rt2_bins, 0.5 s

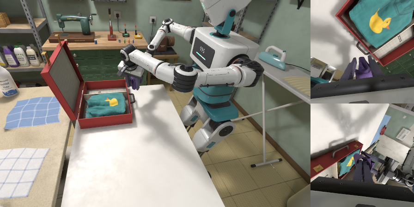R 470 -120 173, 52 78 -34, -15 48 87, 4. L 496 -77 145, -12 -33 -94, 83 -55 9, 45. Base. Camera 618 729 681, -24 -74 -63, -96 26 7

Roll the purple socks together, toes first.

0 128 128 128 128 128 128 255 124 124 130 128 128 128 100 128 128 128
